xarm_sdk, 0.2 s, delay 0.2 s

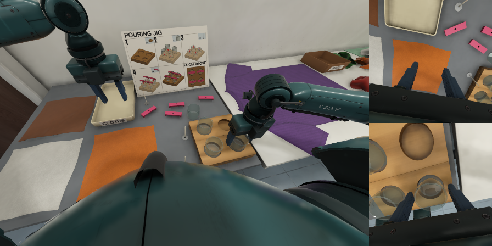R 287 -253 65, -1 0 -100, 0 -100 0, 72. L 453 144 187, 0 0 -100, 0 -100 0, 51. Base. Head -12 52. Camera 103 -15 447, 61 -12 -78, -20 -98 0
right.set_servo_cartesian([286.6, -253.3, 64.6, -180.0, 0.3, 0.0])
right.set_gripper_position(557)
left.set_servo_cartesian([453.1, 144.4, 187.0, -179.9, -0.3, -0.1])
left.set_gripper_position(397)
base.move(0.0, 0.0, 0.0)
head.move(-11.5, 51.6)

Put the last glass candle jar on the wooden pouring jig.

right.set_servo_cartesian([311.0, -238.5, 111.5, -179.9, 0.2, 0.3])
right.set_gripper_position(581)
base.move(-0.1, 0.3, 0.0)
head.move(-11.4, 51.5)
